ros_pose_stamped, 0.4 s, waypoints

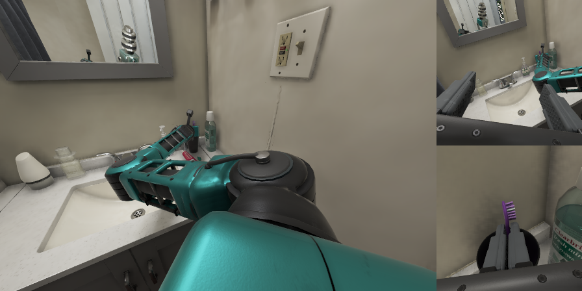R 438 -758 951, 28 -92 -27, -95 -30 3, 7. L 333 11 1209, 41 -91 -7, -84 -35 -41, 94. Camera 69 -87 1243, 28 -84 -46, -95 -31 0
right_pose: {position: {x: 0.4381, y: -0.7585, z: 0.9506}, orientation: {x: 0.647, y: -0.465, z: 0.481, w: 0.365}}
right_gripper: {position: 0.0069}
left_pose: {position: {x: 0.3333, y: 0.0109, z: 1.2087}, orientation: {x: 0.517, y: -0.517, z: 0.637, w: 0.243}}
left_gripper: {position: 0.0940}

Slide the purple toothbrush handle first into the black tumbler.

right_gripper: {position: 0.0219}
